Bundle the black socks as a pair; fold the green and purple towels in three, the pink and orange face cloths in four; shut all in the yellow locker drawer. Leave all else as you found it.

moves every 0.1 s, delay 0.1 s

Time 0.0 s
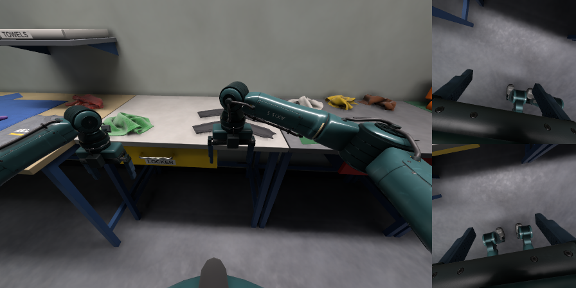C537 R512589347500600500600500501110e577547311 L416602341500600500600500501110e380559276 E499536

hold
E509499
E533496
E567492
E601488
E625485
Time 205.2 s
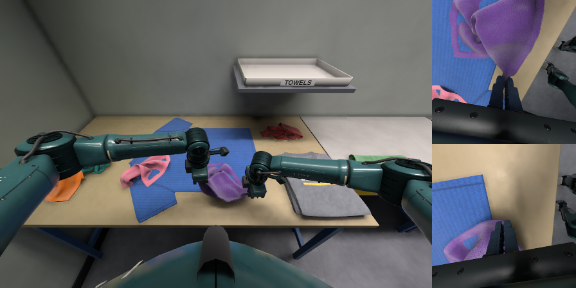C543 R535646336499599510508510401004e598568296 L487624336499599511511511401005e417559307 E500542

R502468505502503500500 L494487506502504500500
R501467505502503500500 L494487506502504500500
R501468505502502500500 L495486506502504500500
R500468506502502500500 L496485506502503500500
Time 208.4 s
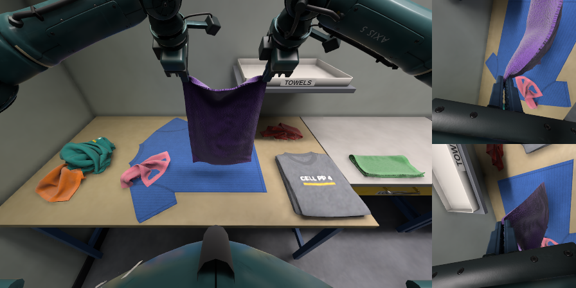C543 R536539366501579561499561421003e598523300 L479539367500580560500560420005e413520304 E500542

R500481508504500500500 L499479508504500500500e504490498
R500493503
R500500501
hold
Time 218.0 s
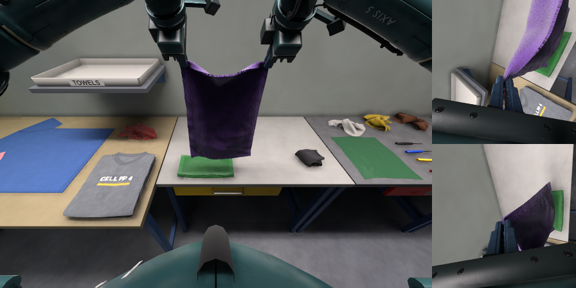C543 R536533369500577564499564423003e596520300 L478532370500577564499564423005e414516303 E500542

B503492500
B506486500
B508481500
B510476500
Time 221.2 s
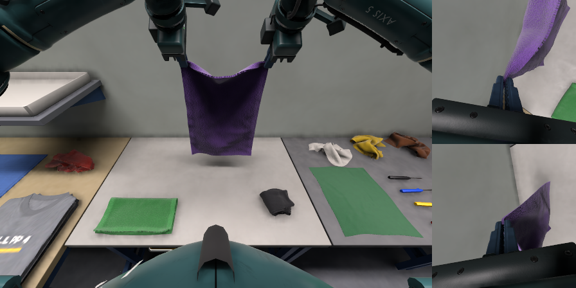C543 R536533369501577564499564423003e596520298 L478532369500577564500564423005e414516301 E500542

hold
hold
hold
hold
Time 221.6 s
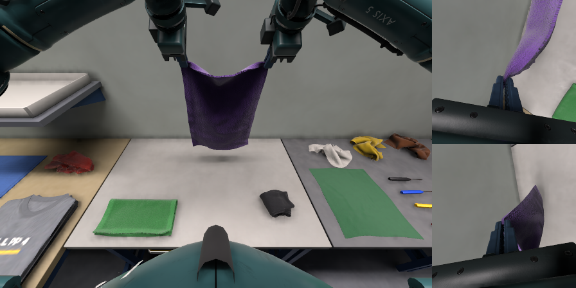C543 R536532369501576565499565424003e596520301 L479532369500577564500564423005e415516304 E500542

hold
hold
hold
hold
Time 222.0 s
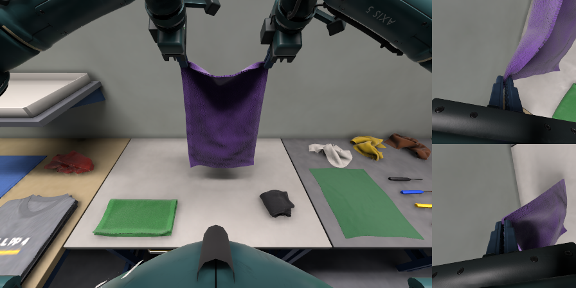C543 R536533369501577564499564423003e596520300 L479532369500577564500564423005e415516304 E500542

hold
hold
hold
R501498501501500500500 L499498501501500500500
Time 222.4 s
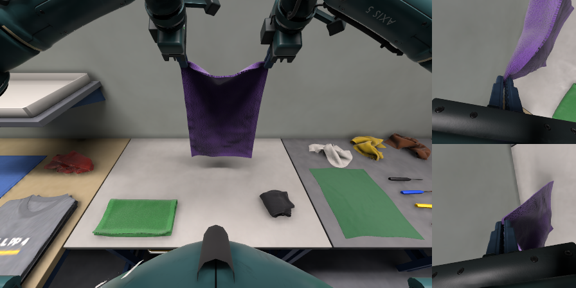C543 R536533369501577564499564423003e596520300 L478532369500577564500564423005e415516304 E500542

R502496502502500500500 L498497501
R502495502502500500500 L497496501502500500500
R502495502502500500500 L497496501502500500500
R502495503502500500500 L497496502502500500500
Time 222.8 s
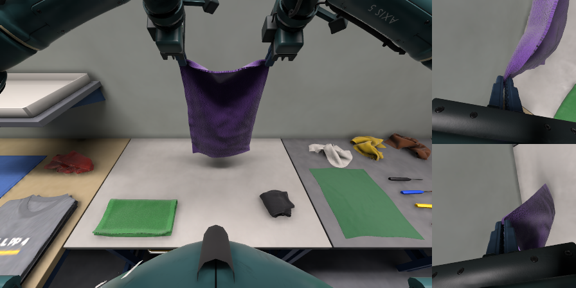C543 R536531369501575566500566425003e597520300 L478531370500575566499566425005e414516303 E500542

R502494503502500500500 L496496502502500500500
R502494503502500500500 L496496502502500500500
R502495502502500500500 L497496502502500500500
R501497501502500500500
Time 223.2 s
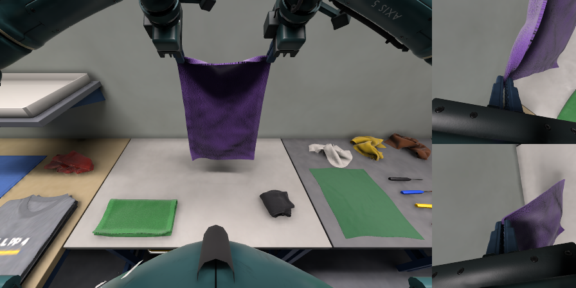C543 R537529371501574567499567426003e597519300 L476529371500574568499568426005e413515303 E500542

hold
hold
hold
R500501500
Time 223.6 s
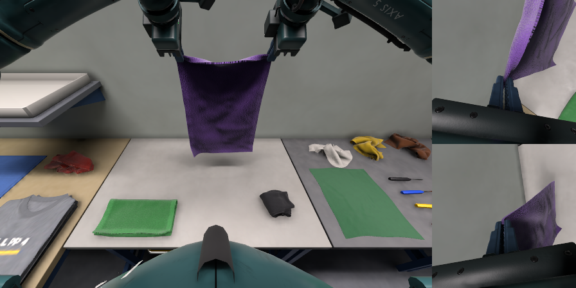C543 R537529371500573568499568427003e597519299 L476529371500573568499568427005e413515303 E500542

R500505500e500505500 L500505500e500505500
R500513500e500513500 L500512500e500512500
R500521500e500520500 L500521500e500520500
R500525501e501524500 L500526500e499524500
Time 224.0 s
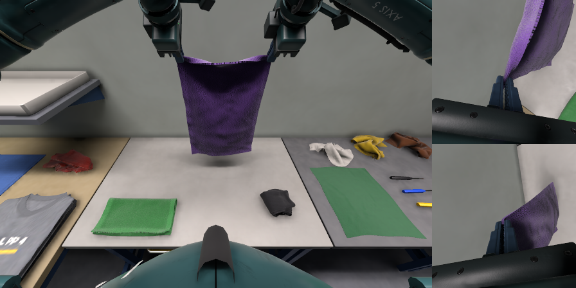C543 R537529371501573568500568427003e597519300 L476529371500573568499568427005e413514303 E500542

R500527500e501525500 L500527500e499525500
R500525500e501524500 L500525500e499524500
R500522500e500522500 L500521500e500522500
R500521500e500521500 L500521500e500521500
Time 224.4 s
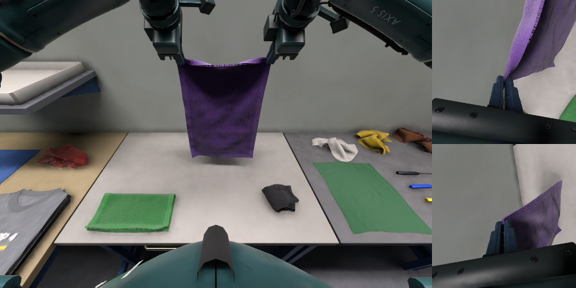C543 R537530371501573568500568427003e598519299 L476531371500573568499568427005e412515303 E500542

R500521500e500521500 L500521500e500521500
R500520500e500521500 L500521500e500521500
R500520500e500521500 L500520500e500521500
R500519500e500520500 L500518500e501520500
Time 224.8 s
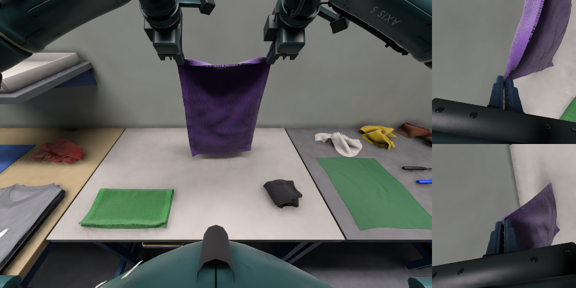C543 R537530371500573568499568427003e598519299 L476531371500573568499568427005e412515303 E500542

R500514500e498517500 L500513500e502517499
hold
L500501499
hold
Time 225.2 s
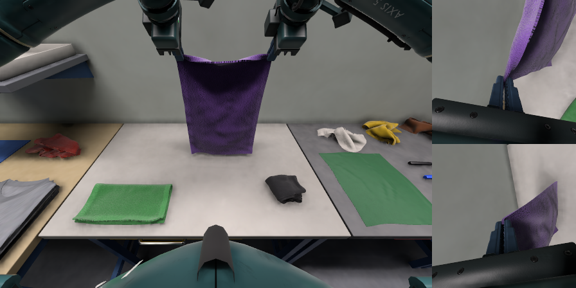C543 R537528371500573568499568427003e597519299 L476528371500573568499568427005e413515302 E500542

hold
hold
hold
E500502
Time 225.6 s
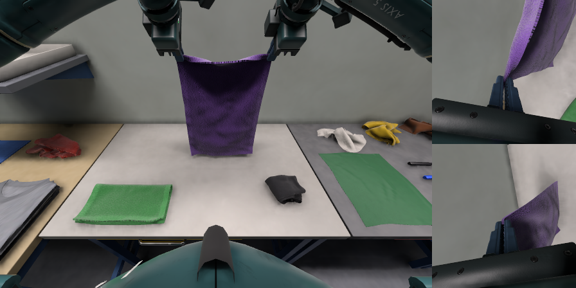C543 R537528371500573568499568427003e597519299 L476528371500573568499568427005e413515302 E500542

E500514
E500529
E500536
hold
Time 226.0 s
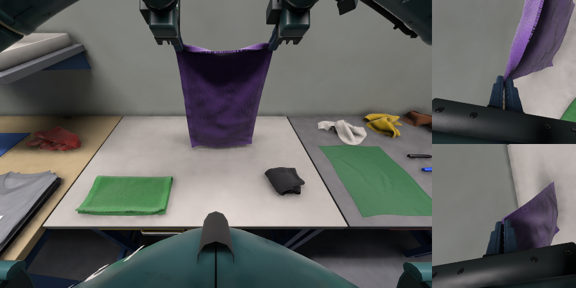C546 R537527371500573568500568427003e597518300 L476527372500573568499568427005e413514303 E500546

hold
hold
hold
hold
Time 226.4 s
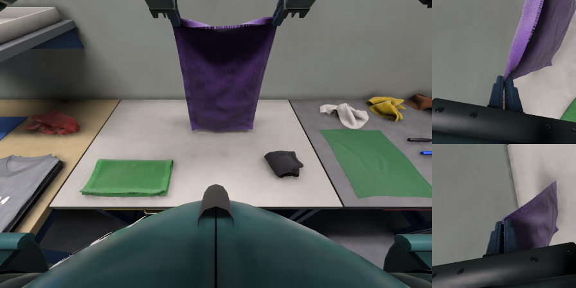C550 R537526372500573568500568427003e597517301 L476526372500573568499568427005e413512304 E500550

hold
hold
hold
hold
